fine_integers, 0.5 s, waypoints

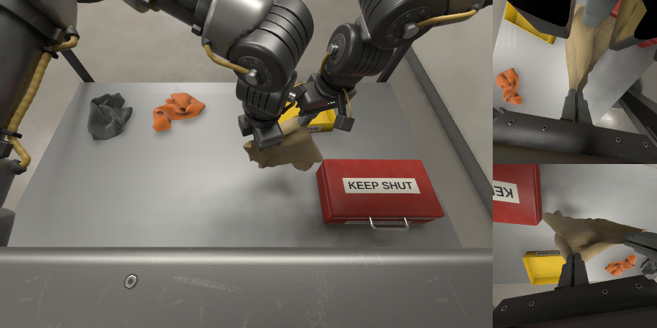R 470 -141 311, 16 16 -97, -35 93 9, 2. L 431 -32 289, 22 0 -97, -92 -32 -21, 2. Base. Head 0 61. Camera 116 -2 732, 48 0 -87, 0 -100 0
47002,-14110,31106,-5179,28996,1850,229,43082,-3164,28906,-24359,17483,-2775,234,0,0,0,8,10649

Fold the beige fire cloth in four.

47146,-14145,31113,-5101,28960,1774,0,43040,-2988,28837,-24368,17466,-2667,0,8,0,4,6,10649
